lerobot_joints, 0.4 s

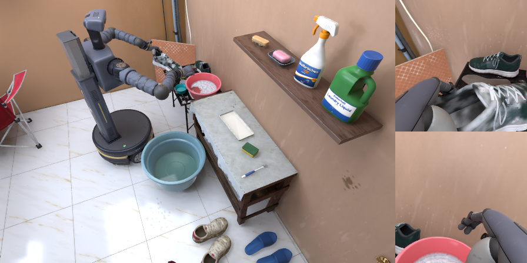R joints 81 78 -102 123 -6 -43 122, 578 -306 761, 61 28 -75, 79 -32 52, 70, tips 15 4 124, 23 89 125, 6 89 125, -10 40 66, -22 39 59. L joints 77 42 -85 121 37 -75 113, 540 69 732, 16 -44 -88, -94 -35 0, 67, tips 15 -8 125, 20 -90 127, 4 -90 126, -12 -89 122, -27 -87 110. Torso joints 453. Base. Camera -397 -1526 1847, 43 50 -76, 76 -66 -1
{"right_j1.pos": 81.4, "right_j2.pos": 77.6, "right_j3.pos": -101.8, "right_j4.pos": 122.5, "right_j5.pos": -5.8, "right_j6.pos": -43.4, "right_j7.pos": 121.7, "right_grip.pos": 73, "right_thumb_x.pos": 15.1, "right_thumb_y.pos": 4.1, "right_thumb_z.pos": 124.1, "right_index_x.pos": 23.2, "right_index_y.pos": 89.2, "right_index_z.pos": 125.1, "right_middle_x.pos": 6.4, "right_middle_y.pos": 89.1, "right_middle_z.pos": 125.3, "right_ring_x.pos": -9.9, "right_ring_y.pos": 40.4, "right_ring_z.pos": 65.9, "right_little_x.pos": -21.7, "right_little_y.pos": 39.1, "right_little_z.pos": 59.2, "left_j1.pos": 76.6, "left_j2.pos": 41.7, "left_j3.pos": -85.2, "left_j4.pos": 120.5, "left_j5.pos": 36.9, "left_j6.pos": -74.9, "left_j7.pos": 113.5, "left_grip.pos": 70, "left_thumb_x.pos": 14.8, "left_thumb_y.pos": -7.8, "left_thumb_z.pos": 125.0, "left_index_x.pos": 20.1, "left_index_y.pos": -89.8, "left_index_z.pos": 126.6, "left_middle_x.pos": 3.6, "left_middle_y.pos": -89.6, "left_middle_z.pos": 125.8, "left_ring_x.pos": -12.3, "left_ring_y.pos": -88.6, "left_ring_z.pos": 121.6, "left_little_x.pos": -27.4, "left_little_y.pos": -87.5, "left_little_z.pos": 109.8, "t1.pos": 452.6, "forward.pos": 0.0, "left.pos": 0.0, "turn_left.pos": 0.0}

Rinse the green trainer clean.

{"right_j1.pos": 81.4, "right_j2.pos": 77.8, "right_j3.pos": -101.8, "right_j4.pos": 122.7, "right_j5.pos": -5.7, "right_j6.pos": -43.3, "right_j7.pos": 121.7, "right_grip.pos": 73, "right_thumb_x.pos": 15.1, "right_thumb_y.pos": 3.7, "right_thumb_z.pos": 124.0, "right_index_x.pos": 23.1, "right_index_y.pos": 88.8, "right_index_z.pos": 125.5, "right_middle_x.pos": 6.2, "right_middle_y.pos": 89.6, "right_middle_z.pos": 125.3, "right_ring_x.pos": -9.9, "right_ring_y.pos": 40.2, "right_ring_z.pos": 65.7, "right_little_x.pos": -21.4, "right_little_y.pos": 39.1, "right_little_z.pos": 59.3, "left_j1.pos": 76.5, "left_j2.pos": 41.9, "left_j3.pos": -85.1, "left_j4.pos": 120.7, "left_j5.pos": 36.6, "left_j6.pos": -74.7, "left_j7.pos": 113.7, "left_grip.pos": 54, "left_thumb_x.pos": 16.2, "left_thumb_y.pos": -47.9, "left_thumb_z.pos": 117.0, "left_index_x.pos": 21.0, "left_index_y.pos": -70.0, "left_index_z.pos": 126.3, "left_middle_x.pos": 3.2, "left_middle_y.pos": -77.4, "left_middle_z.pos": 124.6, "left_ring_x.pos": -11.4, "left_ring_y.pos": -81.6, "left_ring_z.pos": 121.6, "left_little_x.pos": -27.6, "left_little_y.pos": -88.5, "left_little_z.pos": 109.8, "t1.pos": 452.7, "forward.pos": 0.0, "left.pos": 0.0, "turn_left.pos": -13.1}
